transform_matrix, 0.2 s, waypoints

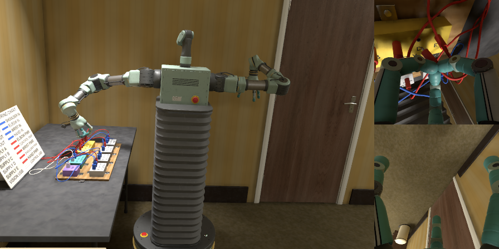R 232 -474 367, 0 0 -100, 100 0 0, 142, tips 0 -82 147, 71 41 147, -71 41 147. L 77 581 103, 42 -32 -85, 79 59 17, 1, tips 0 9 133, 7 -3 129, -6 -6 134. Base. Camera -1734 145 719, 96 -10 -27, -8 -99 7
right matrix: -0.001 1.000 -0.003 0.232 1.000 0.001 -0.001 -0.474 -0.001 -0.003 -1.000 0.367; gripper: 0.142; thumb: 0.000 -0.082 0.147; index: 0.071 0.041 0.147; middle: -0.071 0.041 0.147
left matrix: -0.444 0.790 0.423 0.077 0.740 0.590 -0.324 0.581 -0.505 0.169 -0.846 0.103; gripper: 0.001; thumb: 0.000 0.009 0.133; index: 0.007 -0.003 0.129; middle: -0.006 -0.006 0.134
base: 0.000 0.000 0.000

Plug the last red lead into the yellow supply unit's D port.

right matrix: -0.001 1.000 -0.003 0.232 1.000 0.001 0.000 -0.474 0.000 -0.003 -1.000 0.367
left matrix: -0.443 0.791 0.423 0.076 0.743 0.588 -0.321 0.587 -0.502 0.172 -0.848 0.091; gripper: 0.000; thumb: 0.000 0.004 0.130; index: 0.005 -0.002 0.128; middle: 0.001 0.001 0.127
base: 0.001 0.000 -0.001
